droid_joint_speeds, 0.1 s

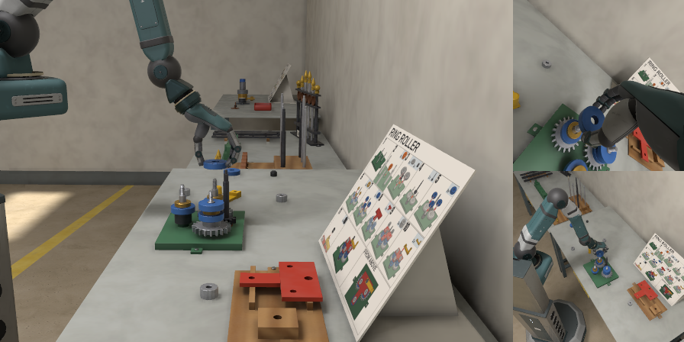R joints 50 36 131 -24 0, 368 -341 159, 0 0 -100, 64 -77 0, 49, tips 15 13 124, 24 76 125, 6 77 125. Torso joints 769. Base. Camera -470 -1297 437, 69 68 -23, 70 -71 1

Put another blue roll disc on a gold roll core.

[0.01, 0.17, -0.01, -0.13, 0.05, 0.65, 0.000, 0.000, 0.000, 0.000, 0.000, 0.000, 0.000, 0.000, 0.000, 0.000, 0.000, 0.000, 0.00]
